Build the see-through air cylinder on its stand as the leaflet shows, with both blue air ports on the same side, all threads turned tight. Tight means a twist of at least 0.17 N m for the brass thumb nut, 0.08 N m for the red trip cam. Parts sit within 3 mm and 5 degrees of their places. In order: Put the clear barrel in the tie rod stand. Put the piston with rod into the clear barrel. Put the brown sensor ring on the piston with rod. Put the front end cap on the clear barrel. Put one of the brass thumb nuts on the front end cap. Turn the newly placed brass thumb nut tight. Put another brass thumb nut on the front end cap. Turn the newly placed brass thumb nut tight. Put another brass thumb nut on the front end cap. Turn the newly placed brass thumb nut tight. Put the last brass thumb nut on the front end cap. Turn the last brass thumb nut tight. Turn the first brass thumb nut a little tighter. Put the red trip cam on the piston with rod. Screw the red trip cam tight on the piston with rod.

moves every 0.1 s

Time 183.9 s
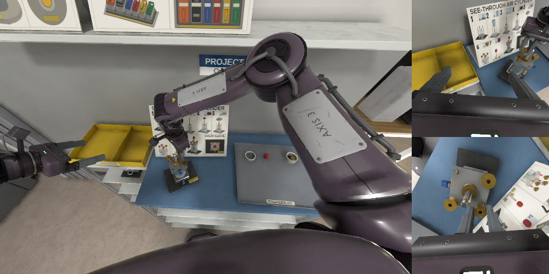C550 R472636338500600500442500581023e533529311 L402601321543557570585500448110e375552195

R502498499500555500500
R502498499500555500500
R502498499501555501500
R502499500501555500500
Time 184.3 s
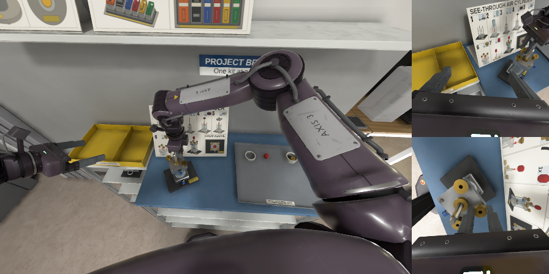C550 R472636338500600500522500598023e537536314 L402601321543557570585500448110e375552195

R502499500500554500500
R502499500500554500500
R502499500500555500500e499508501
R502499500501555500500e499503500
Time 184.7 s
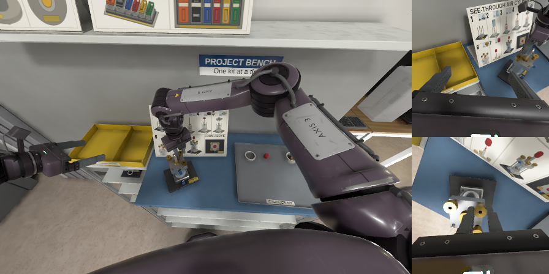C550 R472636338500600500587500549023e538542316 L402601321543557570585500448110e375552196

R502499500501554500500e497499499
R502499500501555500500e497499499
R502499500501555500500e498503500
R502499500500555500500e496500499
